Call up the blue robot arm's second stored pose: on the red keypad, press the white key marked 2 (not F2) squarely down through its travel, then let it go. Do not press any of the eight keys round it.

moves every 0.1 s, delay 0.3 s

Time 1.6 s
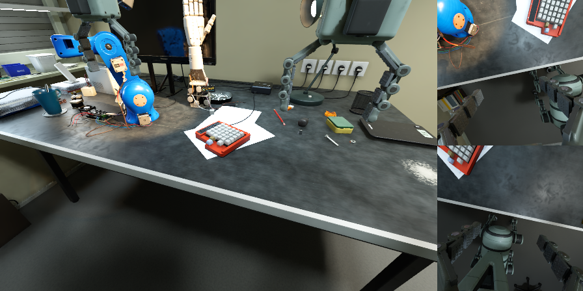C534 R550530321500600500594500467116e611481262 L442523367500600500594500467116e403475293

hold
R498503507501500499500
R496507517503500499500
R493512529504500498500
R490516540506500497500
R488519545507500497500
R488520546508500497500e476506522
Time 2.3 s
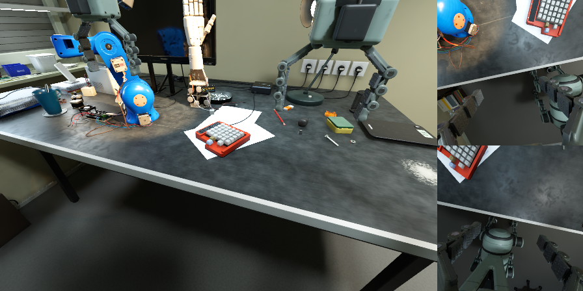C534 R548533328502600504594500467116e607482267 L442523367500600500594500467116e403476293

R489520545508500497500e475506521
R489520545508500497500e475509521
R489521545508500497500
R489522544509500497500
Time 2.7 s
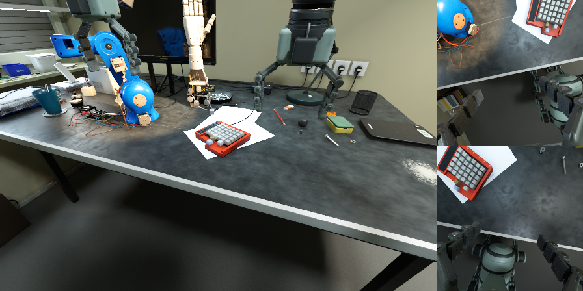C534 R544542348507599513594498466116e597485277 L442523367500600500594500467116e403475293

R489523544509500496500
R489524544508500496500
R489526543508500497500
R489528541509499497500
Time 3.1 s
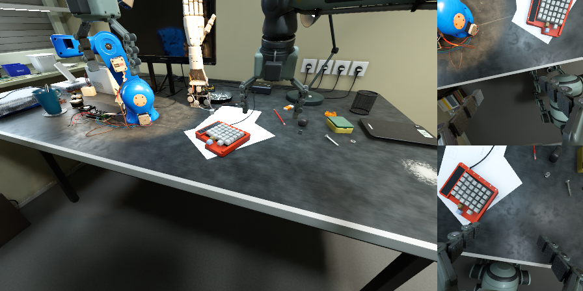C534 R539551367512596523594497466116e585492287 L442523367500600500594500467116e403475293

R490528537508499497500
R492528532507500497500
R494525525507500498500
R496520516506500499500
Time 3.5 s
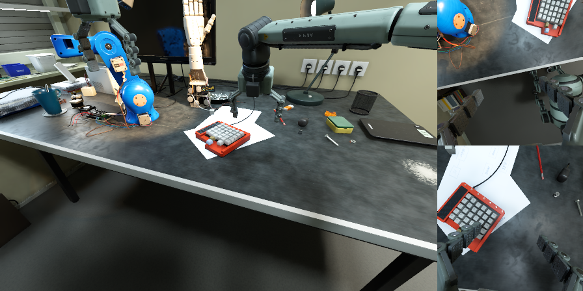C534 R534563385516593533594495466116e571502294 L442523367500600500594500467116e403475293

R498512509504500499500
R499505504
hold
hold
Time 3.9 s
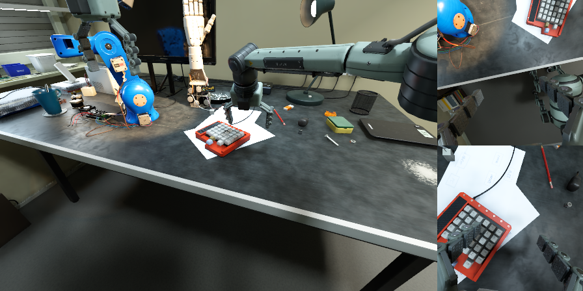C534 R532572393519590539594495465116e566509297 L442523367500600500594500467116e403475293

R501508499
R501515498
R501515498
R500509500
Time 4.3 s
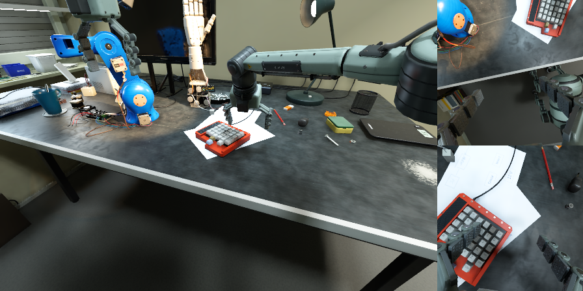C534 R533574393519590540594496466116e566509297 L442523367500600500594500467116e403475293

R500506500
R500506500
R500506500
R500505500
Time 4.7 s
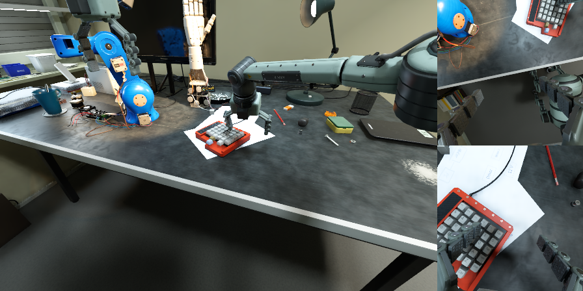C534 R533579393519590540594496466116e567511297 L442523367500600500594500467116e403475293

hold
hold
hold
R500495499
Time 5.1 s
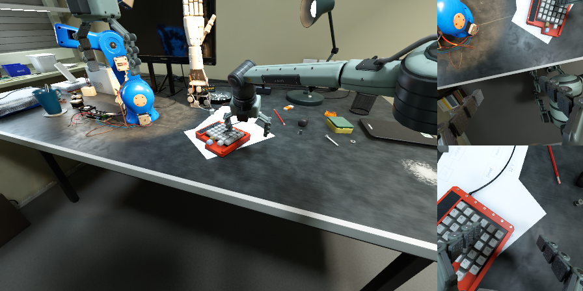C534 R533580393518590540594496465116e567512297 L442523368500600500594500467116e403476293

R500486499
R499475498
R498466496
R495459490
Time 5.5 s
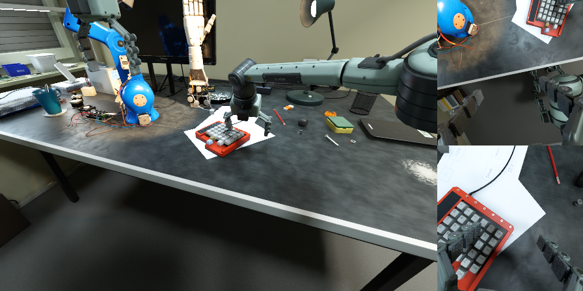C534 R533577392519590540594496465116e567510297 L442523367500600500594500467116e403475293

R492457484e502470491
R490459478
R489464476
R490474479
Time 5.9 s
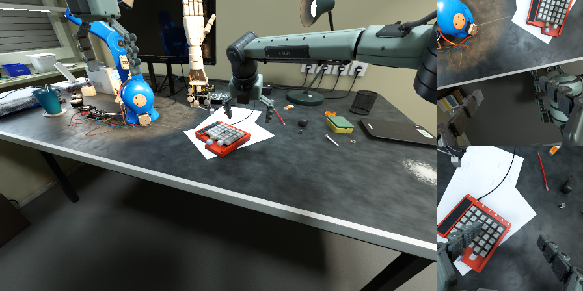C534 R530560388519590540594496466116e568500294 L442523367500600500594500467116e403475293

R493484485
R496492492
hold
hold
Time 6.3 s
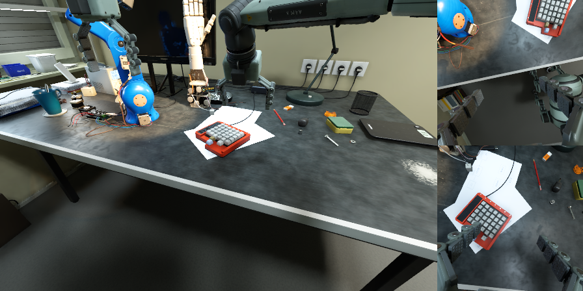C534 R526548379519589540594496466116e570491290 L442524367500600500594500467116e403476293

hold
hold
hold
hold
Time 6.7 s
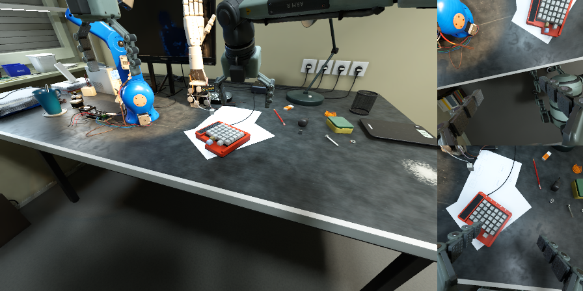C534 R526548379519590540594496465116e570491290 L442524367500600500594500467116e403476293

hold
hold
hold
hold
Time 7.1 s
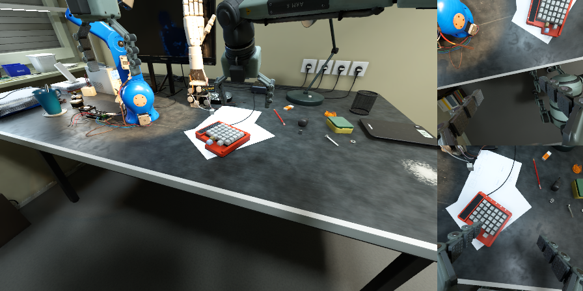C534 R526548379519590540594496465116e570491290 L442524367500600500594500467116e403476293

hold
hold
hold
hold
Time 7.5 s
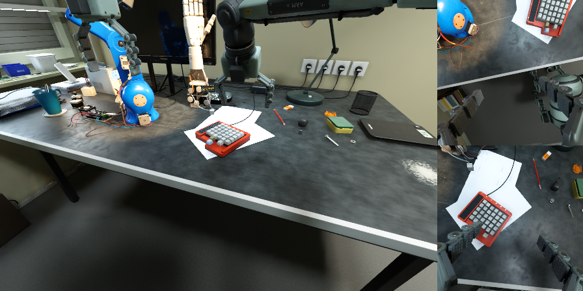C534 R526548379519590540594496465116e570491290 L442524367500600500594500467116e403476293

hold
hold
hold
hold
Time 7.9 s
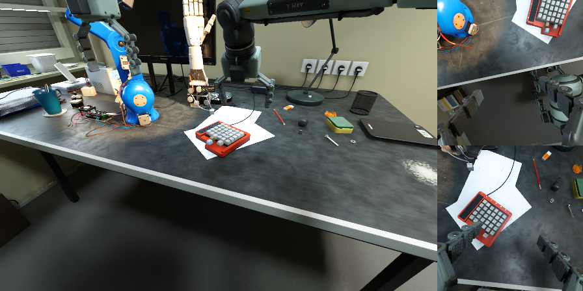C534 R526548379519590540594496465116e570491290 L442524367500600500594500467116e403476293

done
